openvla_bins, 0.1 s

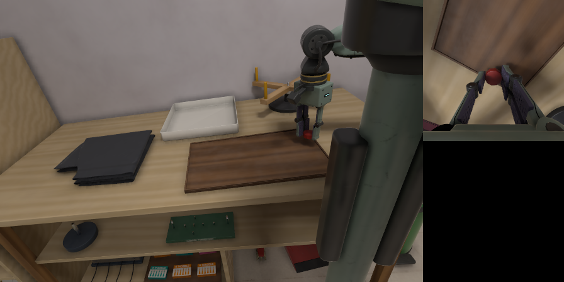R 287 -29 677, 14 85 51, -52 -37 77, 32. Base. Camera 417, -15 -85 -51

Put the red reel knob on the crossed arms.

129 113 139 128 128 128 0 128 128 128
